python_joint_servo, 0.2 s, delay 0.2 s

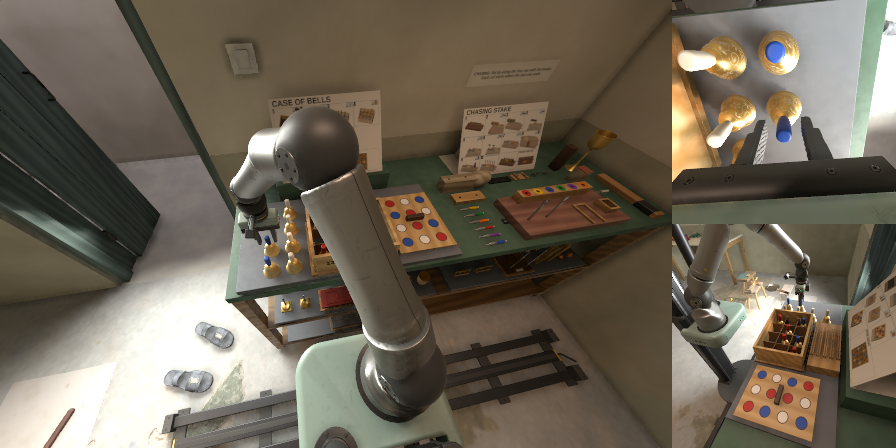R joints -27 33 7 103 -6 45 37, 473 281 94, 0 0 -100, 0 100 0, 40. Torso joints 517. Camera 8 136 703, 62 -12 -78, -18 -98 0
arm.servo_j([-0.477, 0.573, 0.128, 1.792, -0.096, 0.785, 0.653])
arm.gripper.move(0.040)
torso.move(0.517)

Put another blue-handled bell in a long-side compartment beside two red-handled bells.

arm.servo_j([-0.477, 0.572, 0.128, 1.793, -0.096, 0.785, 0.653])
arm.gripper.move(0.000)
